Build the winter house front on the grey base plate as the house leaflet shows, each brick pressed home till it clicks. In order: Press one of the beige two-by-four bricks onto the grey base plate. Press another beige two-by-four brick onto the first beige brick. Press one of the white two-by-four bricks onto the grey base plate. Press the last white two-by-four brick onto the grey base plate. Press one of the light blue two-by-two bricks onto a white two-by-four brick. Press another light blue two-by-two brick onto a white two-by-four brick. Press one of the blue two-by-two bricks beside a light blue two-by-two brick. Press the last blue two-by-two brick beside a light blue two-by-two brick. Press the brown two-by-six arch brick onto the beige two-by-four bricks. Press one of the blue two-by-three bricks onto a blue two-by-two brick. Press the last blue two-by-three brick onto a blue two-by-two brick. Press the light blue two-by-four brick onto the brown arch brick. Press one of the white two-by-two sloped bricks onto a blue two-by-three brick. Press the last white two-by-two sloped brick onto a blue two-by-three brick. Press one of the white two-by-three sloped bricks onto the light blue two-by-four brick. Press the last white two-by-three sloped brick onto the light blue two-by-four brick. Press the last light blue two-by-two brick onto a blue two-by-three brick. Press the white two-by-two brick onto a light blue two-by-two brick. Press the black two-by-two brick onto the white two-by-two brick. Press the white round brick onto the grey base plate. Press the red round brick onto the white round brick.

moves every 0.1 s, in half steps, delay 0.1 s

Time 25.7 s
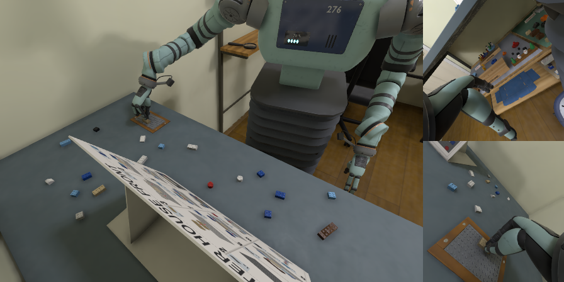C543 R432616410499600499435498424000t512533605i514541605m505537560e479572494 L618662363500600500540500592081t513510603i518411604m503410605e666584435

R502532502t501504499i500501501m500500499
R502532502m500500502
R502534502
Rt501512497i501492497m500500499
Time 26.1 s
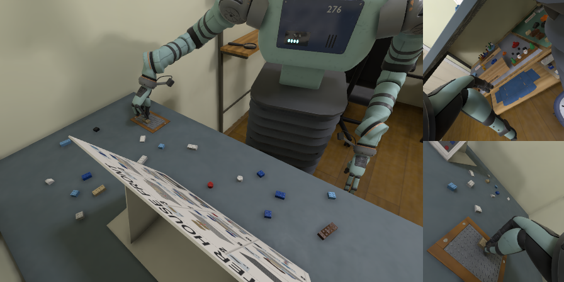C543 R432616410499600499435498424000t512532606i514541605m505537560e479572493 L618662363500600500540500592081t513510603i518411604m503410605e666584435

Rm500500497
hold
Rt501504499i500502501m500500499
Rm500500502
Rt501512496i501493497m500500503
